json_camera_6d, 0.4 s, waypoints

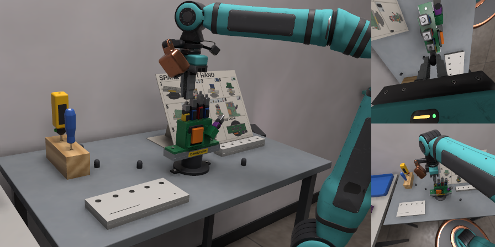R 4 -89 1076, -7 96 29, 64 26 -72, 16. Camera 474, 7 -96 -29
{"arm": {"position": [0.004, -0.089, 1.076], "rotation": [0.767, -0.133, 0.628, 0.638, 0.262, -0.724], "gripper": 0.016}}

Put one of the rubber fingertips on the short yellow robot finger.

{"arm": {"position": [0.004, -0.086, 1.077], "rotation": [0.766, -0.132, 0.629, 0.639, 0.263, -0.723], "gripper": 0.000}}
